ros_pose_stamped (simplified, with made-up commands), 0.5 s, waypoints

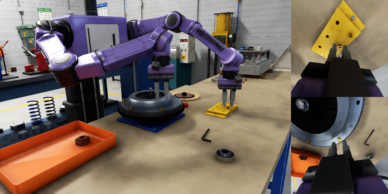R 510 -51 132, 0 0 -100, 81 59 0, 22. L 645 279 40, 0 0 -100, 86 51 -1, 22. Base. Camera 983 -679 361, -64 72 -28, 76 65 -5
right_pose: {position: {x: 0.5102, y: -0.0513, z: 0.1325}, orientation: {x: 0.452, y: 0.892, z: -0.001, w: 0.000}}
right_gripper: {position: 0.0221}
left_pose: {position: {x: 0.6454, y: 0.2795, z: 0.0395}, orientation: {x: -0.497, y: -0.868, z: 0.003, w: 0.001}}
left_gripper: {position: 0.0218}
base: {forward: 0.0000, left: 0.0000, turn_left: 0.000}

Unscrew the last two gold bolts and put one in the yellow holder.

right_pose: {position: {x: 0.5099, y: -0.0514, z: 0.1327}, orientation: {x: 0.452, y: 0.892, z: -0.001, w: 0.000}}
left_pose: {position: {x: 0.5817, y: 0.2401, z: 0.1204}, orientation: {x: -0.729, y: -0.684, z: 0.001, w: -0.001}}
base: {forward: 0.0001, left: 0.0000, turn_left: 0.000}
